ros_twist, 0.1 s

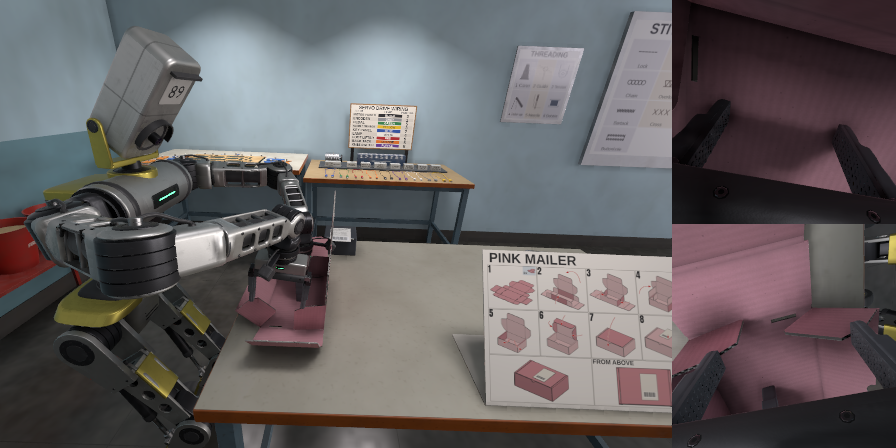R 404 -126 97, -14 7 -99, -99 -1 14, 110. L 440 44 15, 1 0 -100, 0 -100 0, 90. Base. Camera 533 -715 541, 0 92 -39, 100 1 4

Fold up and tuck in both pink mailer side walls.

right_twist: {linear: {x: 0.068, y: 0.000, z: 0.010}, angular: {x: 0.07, y: -0.24, z: -0.08}}
right_gripper: {position: 0.110}
left_twist: {linear: {x: 0.000, y: 0.000, z: 0.000}, angular: {x: 0.00, y: 0.00, z: 0.00}}
left_gripper: {position: 0.090}
cmd_vel: {linear: {x: 0.000, y: 0.000}, angular: {z: 0.00}}
